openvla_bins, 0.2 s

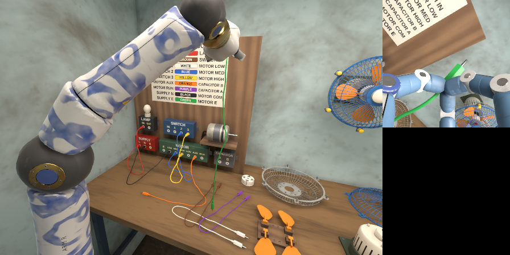R 108 -226 502, 36 -19 91, 83 -38 -40, 1, tips 0 -9 133, 6 3 130, -8 6 134. Base. Camera 547, 2 -94 -33

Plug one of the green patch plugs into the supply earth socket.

128 122 126 130 129 127 0 128 128 128 128 128 128 128 128 128 128 128 128
